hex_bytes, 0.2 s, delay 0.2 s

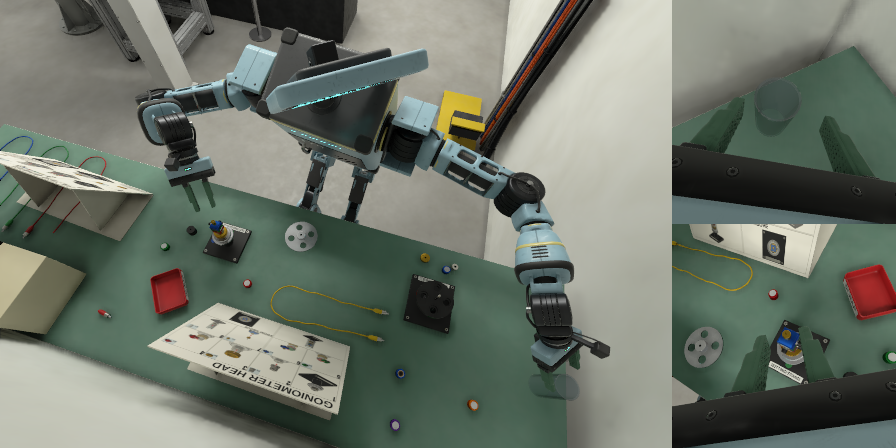R -342 772 425, 23 73 -65, -94 0 -34, 32. L 575 836 3, 40 68 -62, -84 0 -54, 80. Base. Camera 986, 2 90 43, 100 -3 0

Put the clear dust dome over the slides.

800800800800800800B5F7C97E992980080080044C800800800
